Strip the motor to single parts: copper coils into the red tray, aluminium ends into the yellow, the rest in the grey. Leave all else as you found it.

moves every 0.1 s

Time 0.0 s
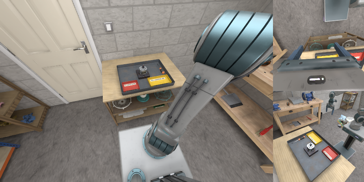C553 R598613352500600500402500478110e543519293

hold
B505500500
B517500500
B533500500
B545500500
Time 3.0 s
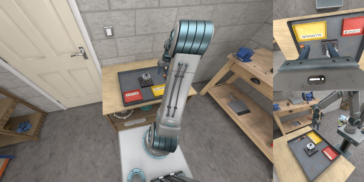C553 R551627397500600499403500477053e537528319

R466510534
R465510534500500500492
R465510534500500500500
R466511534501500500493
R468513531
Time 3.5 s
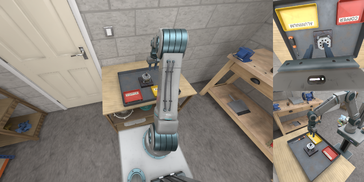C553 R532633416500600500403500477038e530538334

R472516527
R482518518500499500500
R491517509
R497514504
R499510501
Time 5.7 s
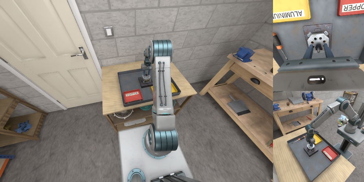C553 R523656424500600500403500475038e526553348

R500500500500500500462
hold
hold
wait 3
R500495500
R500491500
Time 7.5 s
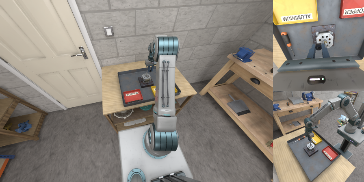C553 R533646423500600500403500475021e530548344

R541531499
R542533498
R542533498
R539536498
R535540499
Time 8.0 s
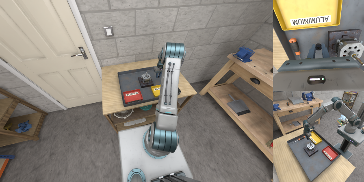C553 R555665423500600500403500475021e541556350

R525545499
R516547499
R507535500
R502520500
R500509500
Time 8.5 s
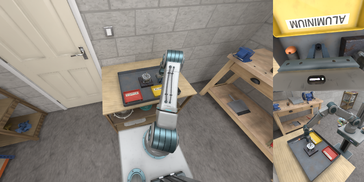C553 R562683423500600500403500475021e547568356

R500505500500500500513
hold
hold
hold
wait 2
R500490500
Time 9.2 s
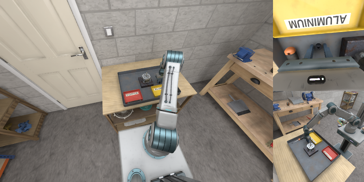C553 R562684423500600500403500475034e547569357

R502479500501500500503
R510475502505500501500
R520477506510500503508
R534480511516501504500
R542482513521501505504
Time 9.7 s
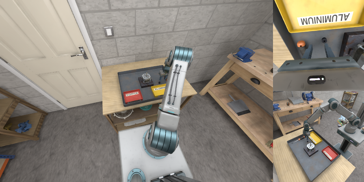C553 R570673425497599514403500475042e555561350

R542485513521500506500
R537489512519500505500
R524498508512501503500
R511505504506501501500
R503508502502500500500
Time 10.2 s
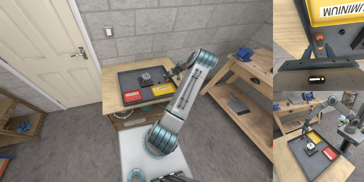C553 R586669431490591541403500476046e574561340

R501509500
R501506500
R500503500
R500501500
hold
hold
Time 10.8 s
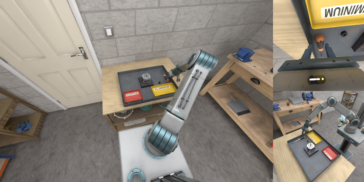C553 R586672431490591541403500476046e575563341

R497506501
R494512503
R491521506
R490530510499499502500
R489535512
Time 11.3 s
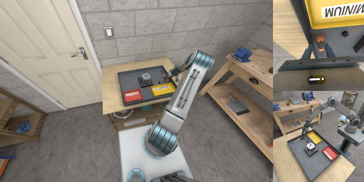C552 R586672434494590543403504478045e573563346

R488540514
R501506506499500501500 B500500500
hold
hold
R498506499
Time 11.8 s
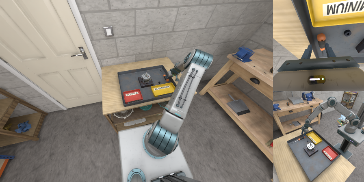C553 R587672433496590543403506478046e571562344

hold
R499505499
R499504499
R499503499
R499502499
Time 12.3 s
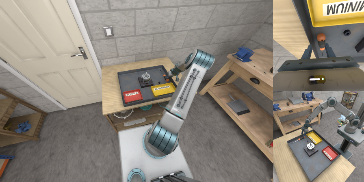C553 R587672433495590543403505478046e572563343

R499501500
R498500499499499502500
R496498499498498504500
R494496498497497505500
R492497497
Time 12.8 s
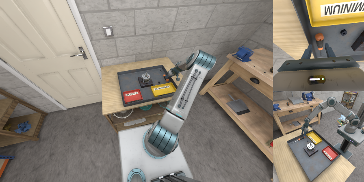C553 R585671432489591540403499475046e574563342

R492501498
R495506500
R498513501
R499521504
R498524506
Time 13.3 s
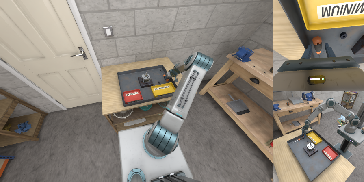C553 R582678433488591540403499474046e574566344

R498520507
R499514506
R499509504
R499505502
hold
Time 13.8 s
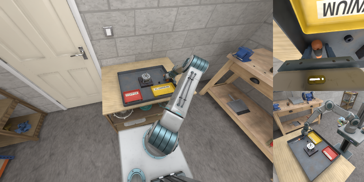C553 R582684435488591540403499475046e574572347

hold
R500500500500500500460
R500500500500500500460
R500500500500500500463
hold
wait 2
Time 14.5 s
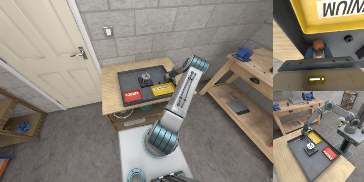C553 R582684435489591540403499475033e574572347

R501489495
R502476489
R501464480
R498461472499500500500
R491465464495500499500
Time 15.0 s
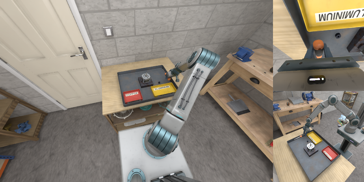C553 R582668425489591539403499475033e573559339

R483473458491500498500
R478480455490500497500
R476483453489500498500
R475485452489500498500
R474486453489499498500
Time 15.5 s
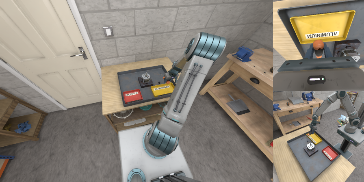C553 R570658400494598521403499475033e559540329

R475485453489499497500
R475485453489500497500
R473486453489500497500
R470488455490500498500
R464493463492500499500
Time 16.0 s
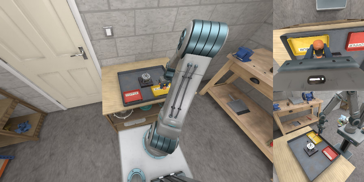C553 R555651375498600503403499475033e544528317

R457499472495500499500
R454506482
R456511490499500500500
R468517497
R482520503
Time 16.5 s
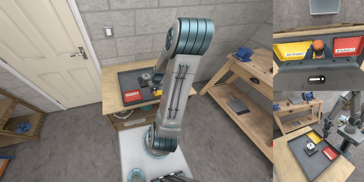C553 R534657369500600499403499475033e534526316

R492514508
R496503511
R496488517
R494478523
R493475526
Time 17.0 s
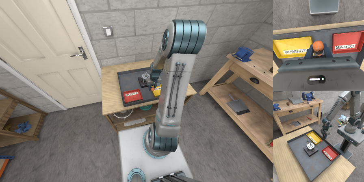C553 R531653376500600497403499476033e532528320

R493476528
R492478531
R492481531
R492484531
R493486531
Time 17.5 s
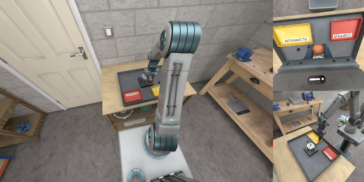C553 R527643391499600497403499475032e531530323

R493489533
R492491535
R493495529
R494497522
R496498516
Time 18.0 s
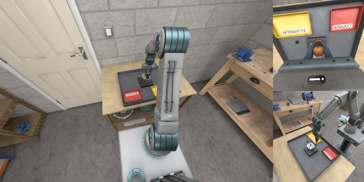C553 R524640404500600496403499475032e529536331

R498499512
R499499507
R499499504
hold
hold
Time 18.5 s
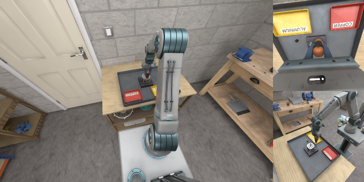C553 R523640407500600496403499475031e529537333

R501491500503509501500
R502483497503519500500
R503476495502529500500
R504473496500537500500
R504472500499540500500
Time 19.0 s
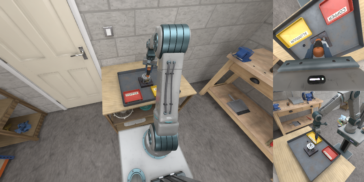C553 R525629405499600499403499524031e527532327

R504473502499540499500
R504473503500540499500
R504474503500540500500
R505478505500540500500
R505482509499540500500
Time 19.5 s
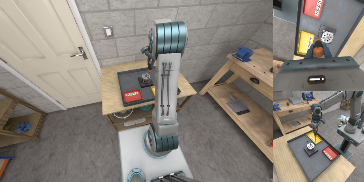C553 R527616407499600500440500580031e523531324

R504489511499540500500
R504495512500540500500
R504499513500540499500
R504501514500540499500
R503504516500540500500
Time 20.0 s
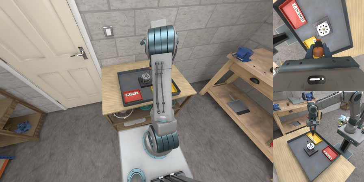C553 R529614415499600499519501598031e519535329

R503504516500538500500
R503505512500531500500
R502506508500523500500
R501505504500515500500
R501504502500508499500
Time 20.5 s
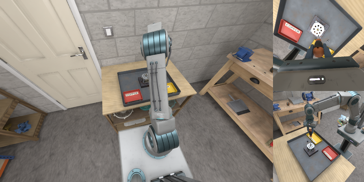C553 R530617420499600499561501579031e517540335

R500504501500504499500
R500502500500502500500
hold
hold
R500500500
hold
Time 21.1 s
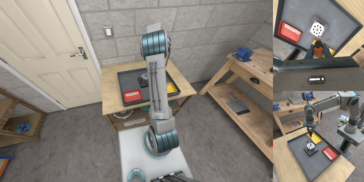C553 R530618420499600499563501578031e516540336

R501500499
R505499496
R509499494
R509502494
R506506496
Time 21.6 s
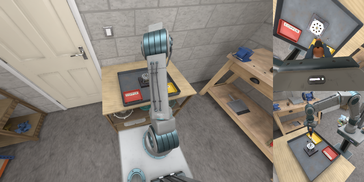C553 R533618418499600499563501578031e517539335

R502507499
R501508500
R500511500
R500513499
R500508500
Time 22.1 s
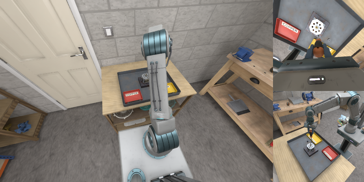C553 R534624418499600499563501578031e517540335

hold
hold
R500502500
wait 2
R500503500500476500500
R500505500500451500500
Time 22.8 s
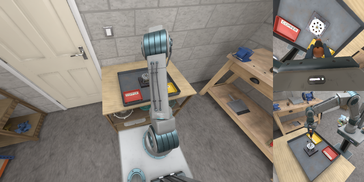C553 R534624418500600499551501586031e518540336

R500505500500442501500
R500505501500441501500
R499505501500441501500
R499505501500441500500
R499504500500441501500
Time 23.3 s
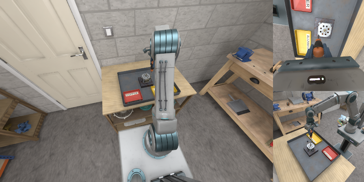C553 R533624418500600500447500585031e525539335

R499504500500440501500
R499504500500440501500
R499504500500441501500
R499504500500441501500
R499504500500441501500
